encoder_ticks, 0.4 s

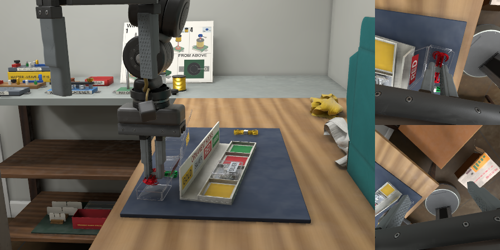R joints 43 -13 -12 68 -3 -113 20, 628 -81 1068, 0 0 -100, 0 -100 0, 110. L joints 66 13 -113 75 -57 -16 -91, 474 134 850, 0 0 -100, -89 -46 0, 11. Torso joints 945. Camera 987 -378 1138, -62 74 -27, 77 64 -2
2540,1903,1917,2825,2015,762,2273,110,2794,2197,766,2901,1402,1867,1017,11,945

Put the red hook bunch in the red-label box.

2540,1903,1917,2825,2015,762,2273,110,2773,2187,756,2862,1427,1871,990,9,945
